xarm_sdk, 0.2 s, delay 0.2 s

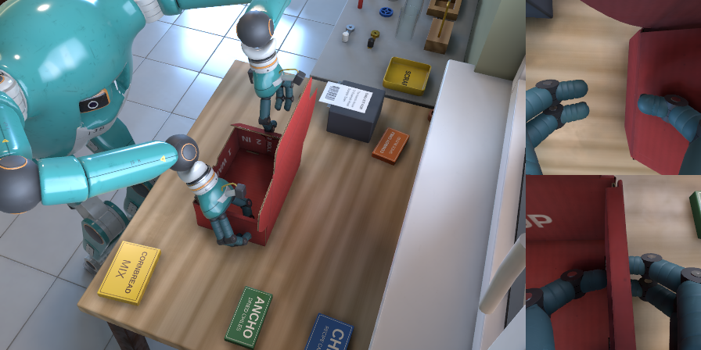R 645 -120 17, 62 4 -78, 20 -97 11, 4, tips 0 -13 128, 12 9 131, -12 8 130. L 563 136 105, 24 4 -97, 20 -98 1, 43, tips 0 31 129, 12 -30 131, -12 -30 131. Base. Camera 1011 -631 1000, -34 53 -78, 84 54 0
right.set_servo_cartesian([645.1, -119.8, 17.2, 171.9, -37.6, 16.4])
right.set_gripper_position(28)
right.move_thumb(0.0, -12.5, 127.6)
right.move_index(11.5, 9.4, 130.9)
right.move_middle(-11.5, 8.3, 130.5)
left.set_servo_cartesian([563.0, 135.7, 105.3, 179.7, -13.9, 11.4])
left.set_gripper_position(291)
left.move_thumb(0.0, 30.6, 129.3)
left.move_index(11.5, -30.0, 130.6)
left.move_middle(-11.5, -29.6, 130.6)
base.move(0.0, 0.0, 0.0)

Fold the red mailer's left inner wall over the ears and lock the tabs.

right.set_servo_cartesian([647.6, -120.9, 2.4, 171.3, -39.1, 17.1])
right.set_gripper_position(0)
right.move_thumb(0.0, 3.3, 117.2)
right.move_index(11.5, -8.2, 120.4)
right.move_middle(-11.5, -8.6, 120.1)
left.set_servo_cartesian([579.3, 103.5, 83.9, 180.0, -18.3, 11.4])
left.set_gripper_position(297)
left.move_thumb(0.0, 31.5, 129.1)
left.move_index(11.5, -30.2, 130.6)
